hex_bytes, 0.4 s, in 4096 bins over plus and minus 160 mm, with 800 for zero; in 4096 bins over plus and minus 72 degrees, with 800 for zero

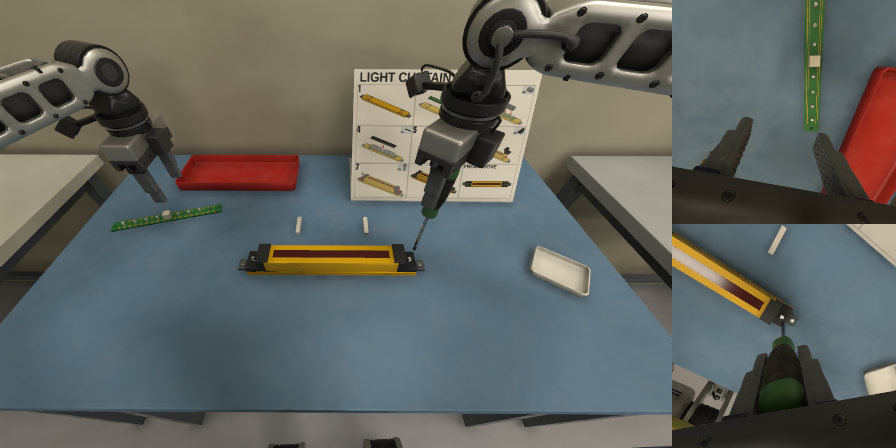R 154 266 295, 0 100 0, 70 0 71, 29. L -339 336 402, 0 100 1, 0 -1 100, 63. Base. Head -2 49. Camera 470, 0 75 66, 100 0 0

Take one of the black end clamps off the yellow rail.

75BB7E752806800A8CD334155C491C8008008006CA800800800800800
